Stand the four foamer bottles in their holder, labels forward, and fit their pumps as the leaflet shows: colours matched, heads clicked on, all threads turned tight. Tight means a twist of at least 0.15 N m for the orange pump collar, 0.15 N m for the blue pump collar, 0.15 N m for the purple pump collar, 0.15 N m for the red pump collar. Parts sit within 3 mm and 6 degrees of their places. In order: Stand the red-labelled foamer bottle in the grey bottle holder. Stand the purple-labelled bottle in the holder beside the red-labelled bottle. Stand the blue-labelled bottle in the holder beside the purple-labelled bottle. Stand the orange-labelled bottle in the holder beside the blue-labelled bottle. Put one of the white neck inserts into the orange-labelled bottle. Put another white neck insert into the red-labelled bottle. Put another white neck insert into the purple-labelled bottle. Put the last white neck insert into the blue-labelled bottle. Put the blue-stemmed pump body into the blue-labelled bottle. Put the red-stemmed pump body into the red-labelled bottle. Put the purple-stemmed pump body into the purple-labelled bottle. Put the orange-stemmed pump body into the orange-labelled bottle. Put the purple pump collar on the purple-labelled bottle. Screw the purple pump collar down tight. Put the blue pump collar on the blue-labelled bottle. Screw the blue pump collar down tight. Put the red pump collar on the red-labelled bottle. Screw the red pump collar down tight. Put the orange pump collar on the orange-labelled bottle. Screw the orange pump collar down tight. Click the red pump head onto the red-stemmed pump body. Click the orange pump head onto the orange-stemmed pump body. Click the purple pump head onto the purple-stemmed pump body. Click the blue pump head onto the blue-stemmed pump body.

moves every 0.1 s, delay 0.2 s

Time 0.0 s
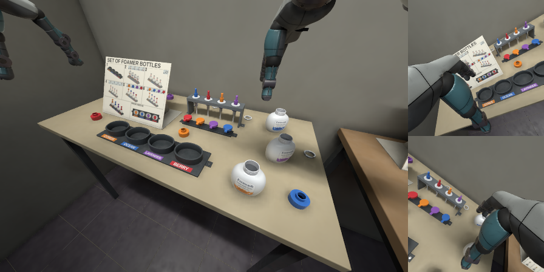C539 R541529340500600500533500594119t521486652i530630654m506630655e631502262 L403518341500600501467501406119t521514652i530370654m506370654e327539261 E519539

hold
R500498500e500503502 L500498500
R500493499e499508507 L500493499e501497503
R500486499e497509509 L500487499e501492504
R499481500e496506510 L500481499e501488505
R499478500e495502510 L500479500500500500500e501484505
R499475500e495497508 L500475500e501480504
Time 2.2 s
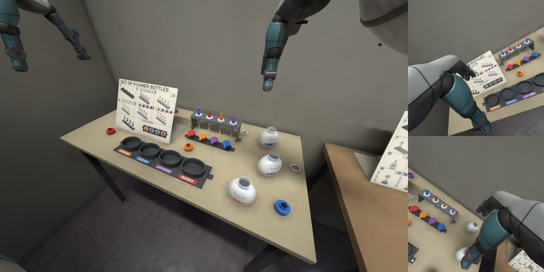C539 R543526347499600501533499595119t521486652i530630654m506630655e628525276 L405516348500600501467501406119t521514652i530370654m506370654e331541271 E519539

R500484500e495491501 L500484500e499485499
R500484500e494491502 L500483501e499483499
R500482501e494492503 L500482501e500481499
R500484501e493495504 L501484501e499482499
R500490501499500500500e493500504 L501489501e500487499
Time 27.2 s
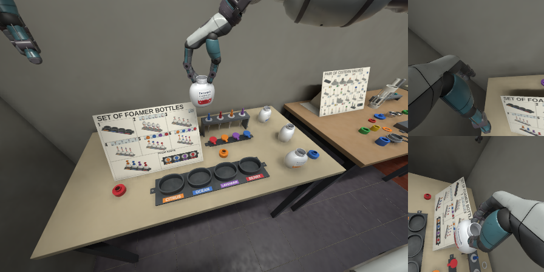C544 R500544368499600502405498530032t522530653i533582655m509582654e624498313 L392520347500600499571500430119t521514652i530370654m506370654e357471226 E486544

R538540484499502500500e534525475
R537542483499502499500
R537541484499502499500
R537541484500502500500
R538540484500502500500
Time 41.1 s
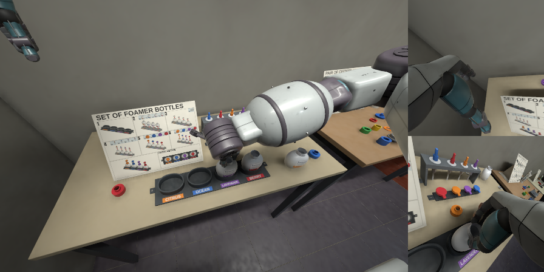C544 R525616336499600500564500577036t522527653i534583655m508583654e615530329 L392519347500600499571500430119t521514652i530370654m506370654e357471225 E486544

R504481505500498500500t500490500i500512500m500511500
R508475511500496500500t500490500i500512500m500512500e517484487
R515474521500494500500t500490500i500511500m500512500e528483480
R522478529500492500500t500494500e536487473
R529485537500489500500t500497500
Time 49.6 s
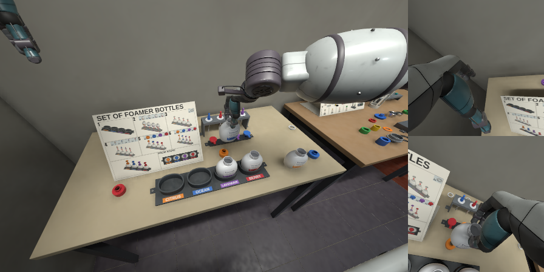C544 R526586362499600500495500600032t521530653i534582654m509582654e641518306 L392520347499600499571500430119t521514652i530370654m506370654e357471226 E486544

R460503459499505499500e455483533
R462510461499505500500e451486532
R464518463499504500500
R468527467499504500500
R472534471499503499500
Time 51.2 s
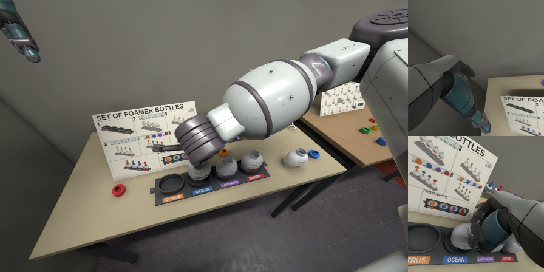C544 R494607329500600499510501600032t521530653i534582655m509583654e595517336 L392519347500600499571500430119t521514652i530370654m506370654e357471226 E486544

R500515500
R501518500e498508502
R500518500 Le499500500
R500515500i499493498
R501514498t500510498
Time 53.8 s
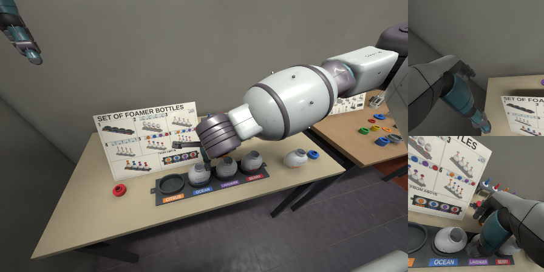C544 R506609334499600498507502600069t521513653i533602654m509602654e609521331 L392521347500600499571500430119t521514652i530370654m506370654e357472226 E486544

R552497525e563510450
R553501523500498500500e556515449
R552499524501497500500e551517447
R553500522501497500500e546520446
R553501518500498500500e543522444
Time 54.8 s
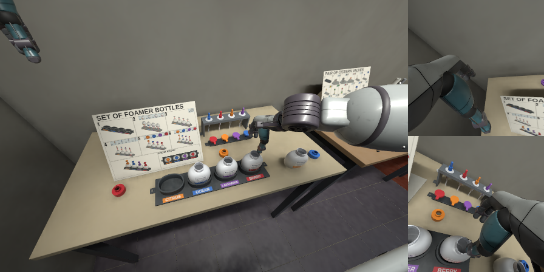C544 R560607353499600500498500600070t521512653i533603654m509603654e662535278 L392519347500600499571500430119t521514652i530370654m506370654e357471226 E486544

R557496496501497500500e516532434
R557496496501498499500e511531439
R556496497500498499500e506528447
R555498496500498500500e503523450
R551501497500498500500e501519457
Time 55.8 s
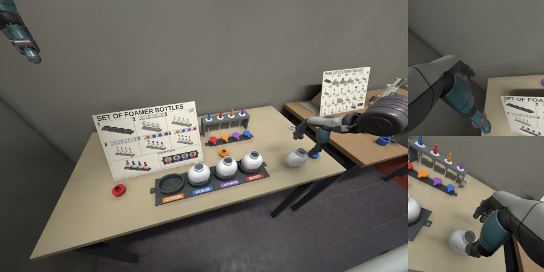C544 R610607350499600501490499599070t521512653i533603654m509603654e672560226 L392520347500600499571500430119t521514652i530370654m506370654e357471226 E486544

R500502501
R500500500
hold
hold
R500503500t500504500i500496500m500497500
R499507500t500506500i500495500m500495500
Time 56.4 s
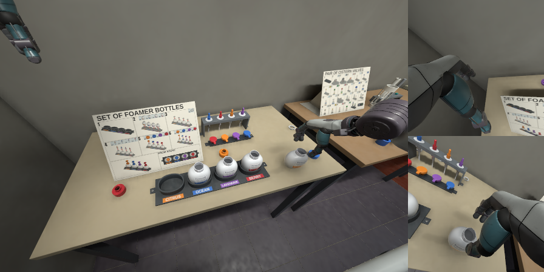C544 R610609350500600501490499599070t521512653i533603654m509603654e672560224 L392520347500600499571500430119t521514652i530370654m506370654e357471226 E486544

R499512500i500495500
R500515500t500504500i500495500m500495500
R501516500t500504500i500495500m500496500e500503498
R500514500t500505500i500495500m500495500
R500510500t500508500i500495500m500495500
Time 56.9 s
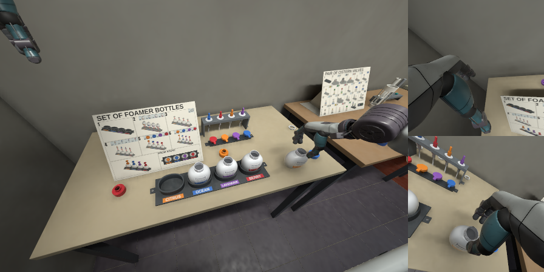C544 R610614350500600501490499599060t521518653i533598654m509598654e672559224 L392520347500600499571500430119t521514652i530370654m506370654e357471226 E486544

R499506500t500504500i500495500m500495500
R500503500t500504500i500495500m500495500
Rt500499500i501500500m501500500
Rt500504500i500499500m500499500
Rt500501500i500499500m500499500
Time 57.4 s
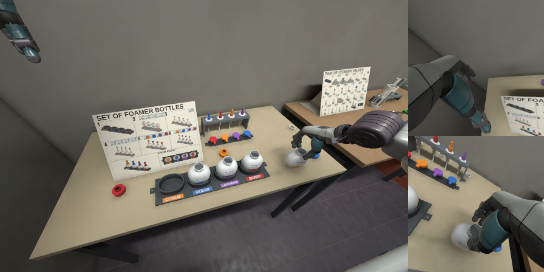C544 R610618350500600501490499600045t522525653i533590654m509590654e672560225 L392519347500600499571500430119t521514652i530370654m506370654e357471226 E486544

Rt500504500i500495500m500495500
Rt500505500
Ri500495500m500495500
Rt500505500i500495500m500495500
Rt500501500i500499500m500499500
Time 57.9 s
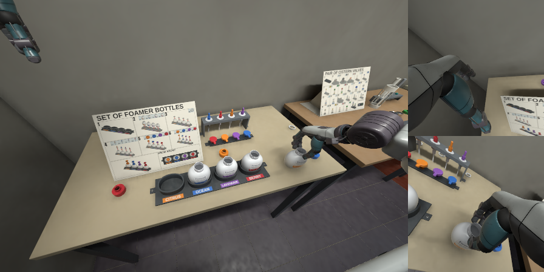C544 R610618350500600501490499600037t522529653i534586655m509586654e672560224 L392519347500600499571500430119t521514652i530370654m506370654e357471226 E486544

Rt500507498i499498499m500499499
Rt501513497i499496499m500497498
Rt501515497i499494499m500494498
Rt501513497
Rt501513497i499492498m500493498
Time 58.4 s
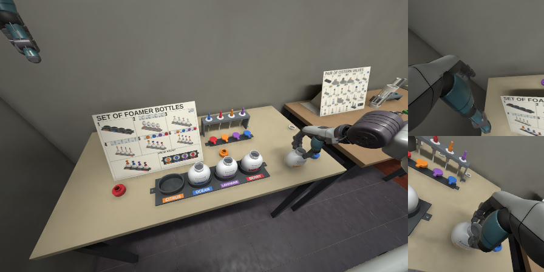C544 R610618350500600501490499600034t521531653i534585655m509585654e672560224 L392519347500600499571500430119t521514652i530370654m506370654e357471226 E486544

hold
hold
R500495500
R498489500
R493481501
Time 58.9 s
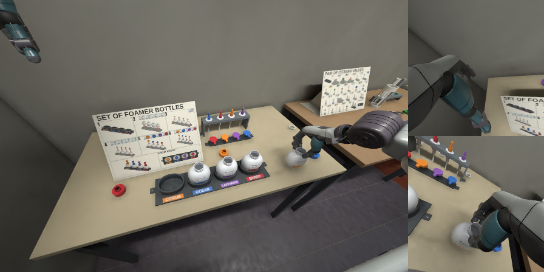C544 R610618350500600501490499600032t521532653i534584654m509584654e672560224 L392519347500600499571500430119t521514652i530370654m506370654e357471226 E486544

R486474503e500499512
R475468506500499500500
R466465507
R459465508499499500500
R455466509499499500500
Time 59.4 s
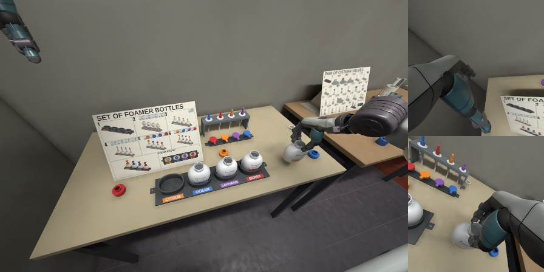C544 R603606351500600501489499599032t521532653i534584654m509584654e672559229 L392519347499600499571500430119t521514652i530370654m506370654e357471226 E486544

R454466510
R454467509500498500500
R454468507
R453471504500498501500
R451476499
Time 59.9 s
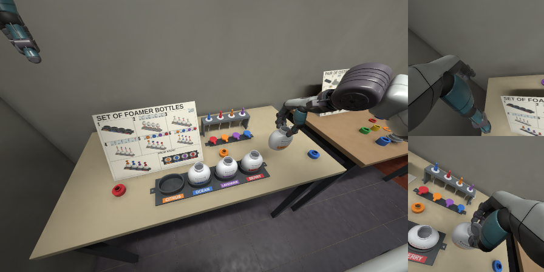C544 R581589355500600500487500599032t521532653i534584654m509584654e671547251 L392520347499600499571500430119t521514652i530370654m506370654e357471226 E486544

R450481493
R448486487500499500500e482472540
R447490483499498500500e480470541
R446491482499498500500e478469542
R446493481499498501500e472470543
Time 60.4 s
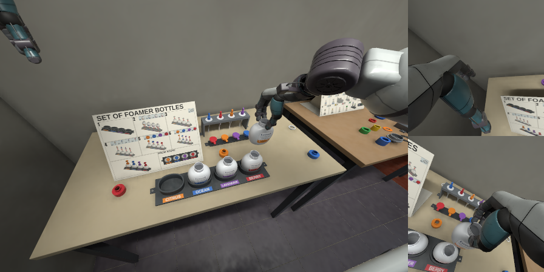C544 R555579353499600500485500599032t521532653i534584654m509584654e664534273 L392520347499600499571500430119t521514652i530370654m506370654e357471226 E486544

R446491481500498501500e469466542
R447492481
R446492481500498500500
R446493481e455468543
R446492481499498501500e451466539
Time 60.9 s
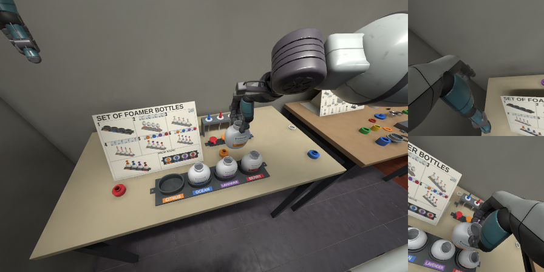C544 R528575343499600500483500598032t521532653i534584654m509584654e650517294 L392520347499600499571500430119t521514652i530370654m506370654e357471226 E486544

R446492481499498501500e448468537
R446491481e444470535
R447493481500498500500e442472532
R449497482e442478529
R452504483e444484527
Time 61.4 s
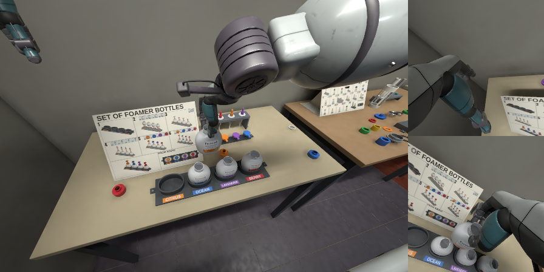C544 R500571333499600499480501598032t521532653i534584654m509584654e624501315 L392520347499600499571500430119t521514652i530370654m506370654e357471226 E486544

R457517485499499501500e446494525
R462528487e449502524
R468540488e451513524
R471546489e451519523
R472548490e452524522
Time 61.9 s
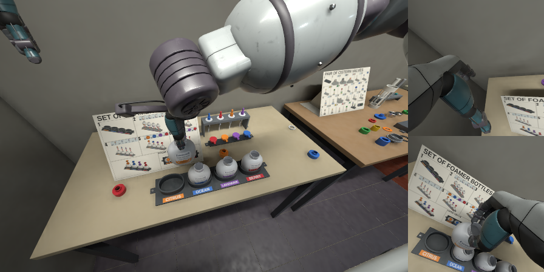C544 R478578326499600498478502598032t521532653i534584654m509584654e595494329 L392520347499600499571500430119t521514652i530370654m506370654e357471226 E486544

R474547490e454525519
R479543491
R485536494
R491524497
R497515499
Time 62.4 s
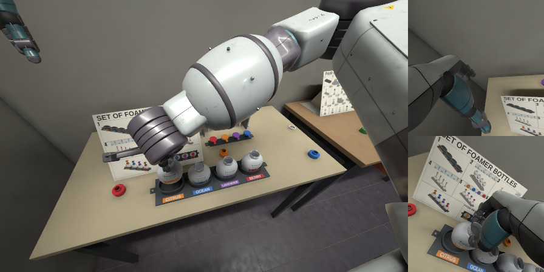C544 R465601321499600498478502598032t521532653i534584654m509584654e572505339 L392520347500600499571500430119t521514652i530370654m506370654e357471226 E486544

R500507499
hold
hold
hold
R500504500501500500500e496499500
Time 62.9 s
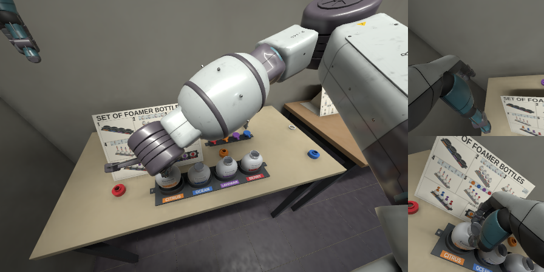C544 R464607320499600498478502598032t521532653i534584654m509584654e567511342 L392519347500600499571500430119t521514652i530370654m506370654e357471226 E486544

R500509500502501500500t502513497m499493498
R500514499502501500500
R500518499
R501519500501500500500
R501516500e494510502
R500512500e494506501
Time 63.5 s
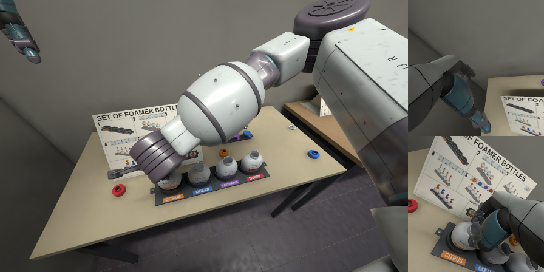C544 R464612320499600500479500598032t522532653i534584654m509584654e565514343 L392520347500600499571500430119t521514652i530370654m506370654e357471226 E486544

R500507500
R500503500
hold
hold
hold
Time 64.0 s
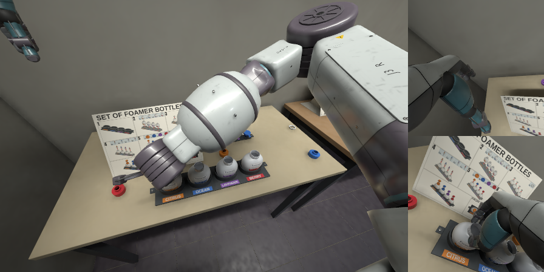C544 R464616320498600501479499598032t522531653i534584654m509583654e563517343 L392519347500600499571500430119t521514652i530370654m506370654e357471226 E486544

R500501500t501507499i500497499m500497499
R500500500t500501500i500500501m500500501
Rt500499500i500501500m500501500
R500500500
Rt500499499i500501499m500501499
R500499500t500499500i500501500m500501500
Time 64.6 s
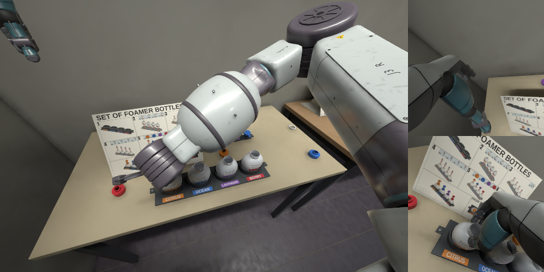C544 R464616320498600501479499598035t522529653i534585655m509584654e563517343 L392519347500600499571500430119t521514652i530370654m506370654e357471226 E486544

R500496500t500496500i500505500m500506500
R500490500t500492500i500509500m500510500
R500482500t500494500i500507500m500508500
R501475500e507480495
R500471500
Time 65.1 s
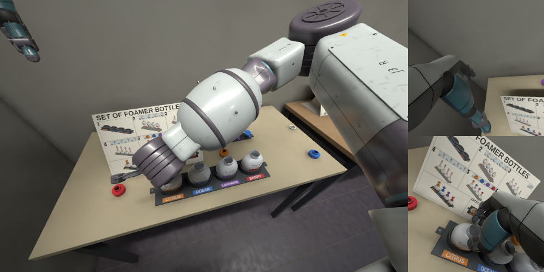C544 R464613320498600501479499598048t522524653i534592654m509592654e564516343 L392519347500600499571500430119t521514652i530370654m506370654e357471226 E486544

R500471500
R500479500i500501500
R500486501
R500493501
hold
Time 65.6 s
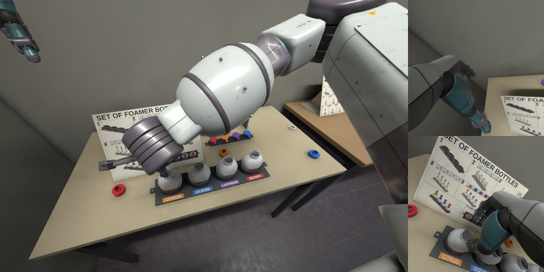C544 R464601320498600501479499598052t522522653i534594654m509594654e567507341 L392519347500600499571500430119t521514652i530370654m506370654e357471226 E486544

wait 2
Rt500499501i499502501m500499500
Rt499492501i497511502m499489496
Rt499479502i494519502m498470476
Rt501474500i491527499m499462451
Rt501473497i493523497m501474452
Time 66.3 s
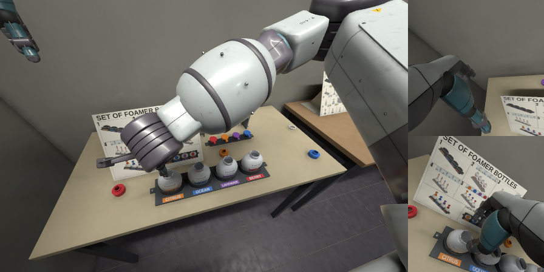C544 R464600320498600501479499598057t521517654i532601656m508587651e568506340 L392519347500600499571500430119t521514652i530370654m506370654e357471226 E486544

Ri494515496m501492469
Rm501498489
Rm501499493
Ri499501500m500499494
Rm500500496
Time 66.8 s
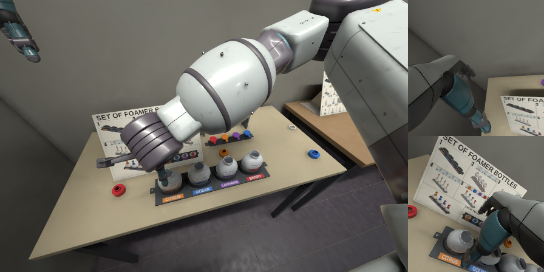C544 R464600320498600501479499598085t522487652i522629653m508555598e568506340 L392519347500600499571500430119t521514652i530370654m506370654e357471226 E486544

hold
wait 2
R500496504500499500500t500508502i500498501
R501491509500498500500t500511502i500495502e509492496
R503482518500496500500t500514501i500491502e522487493
R505474526500494500500t500512500i500490501e532485490
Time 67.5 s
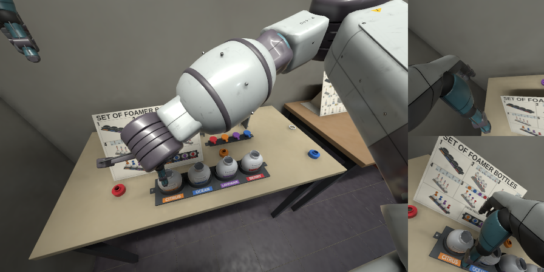C544 R464599320498600501478499598084t522487652i522629653m508554593e568506340 L392519347500600499571500430119t521514652i530370654m506370654e357471226 E486544

R507466533500492500500t499510500i499490500e540486487
R508461538500491500500t499509500i499490500e542486485
R508461541500490500500t500509499i500490500e542490485
R507463542500490500500t501510493i500489498e537493486
R508471545500489500500t502511486i501490493e533499488
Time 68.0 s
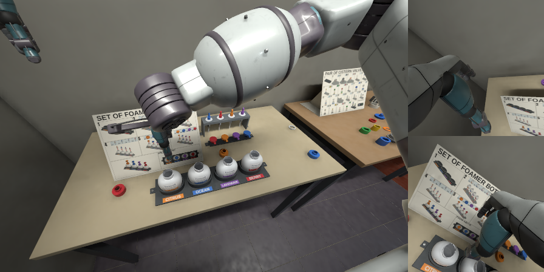C544 R466586334499600501468499595058t521506654i521614655m508554593e584500335 L392520347500600499571500430119t521514652i530370654m506370654e357471226 E486544

R509480548500488500500t502510483i501490487e530506491
R510489553500487500500t501505489i501495491e525511494
R510496555500487501500t500502494i501496492e519515497
R510499557500487501500t498501498i501497493e514515499
R510501557500487501500t500500499e511517501
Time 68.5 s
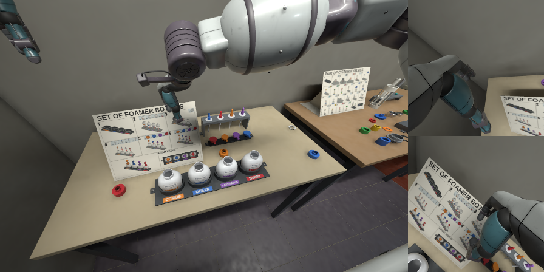C544 R471573357499600501449499586033t524522637i523597643m508554593e599500329 L392520347500600499571500430119t521514652i530370654m506370654e357471226 E486544

R510501557500486500500e506516503
R510501556501486500500t502500500e503516504
R510500556501486500500t501500500e497518507
R510501557500487500500e492519509
R510500557500486501500e488521511
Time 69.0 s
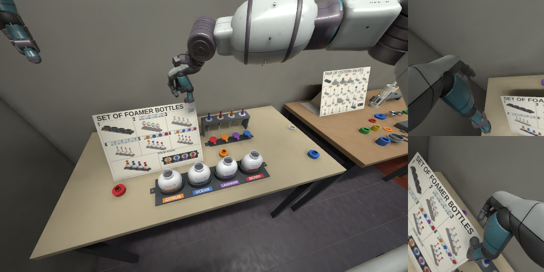C544 R476572386499600500430499571031t524523635i524594637m508554593e603507330 L392519347499600499571500430119t521514652i530370654m506370654e357471226 E486544

R510501556501486501500e485522512
R510501556501487500500e480522513
R510503554501487500500e474522514
R508513545500489500500e474523513
R506521536501491500500
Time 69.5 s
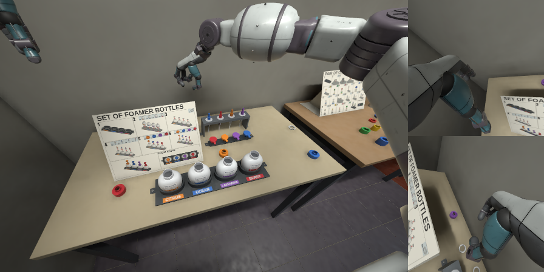C544 R481572415499600500415499553031t524523635i524594637m508554593e596518336 L392520347499600500571500430119t521514652i530370654m506370654e357471226 E486544

R504536522501495499500
R502545512501497500500
R501553504501499500500e499525502
R500557500e501525501
R500557500e501524500
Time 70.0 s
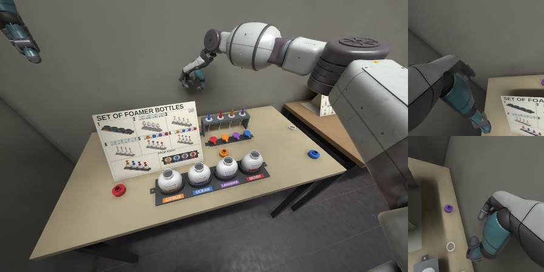C544 R484585431499600500409499541031t524523635i524594637m508554593e587531341 L392520347500600499571500430119t521514652i530370654m506370654e357471226 E486544

R500559499e498527501
R500556500e497527500
R500555500e495528500
R500551500e495526500
R500542500e495521500
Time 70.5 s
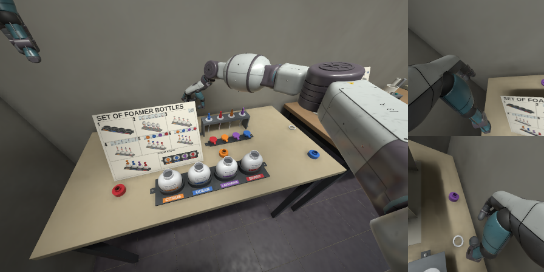C544 R484614432499600501409499540031t524523635i524594637m508554593e585544342 L392520347500600499571500430119t521514652i530370654m506370654e357471226 E486544

R500529500
R500516500
R500508499
hold
hold
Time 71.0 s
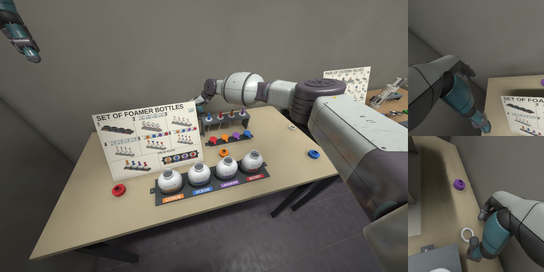C544 R484633432499600501409499541031t524523635i524594637m508554593e583554342 L392519347500600499571500430119t521514652i530370654m506370654e357471226 E486544

R500503500t500501498i500498498
R500508499t500502500i500497500m500500499
R500515498t500501499i500499499
R501520498
R501521499t500500499
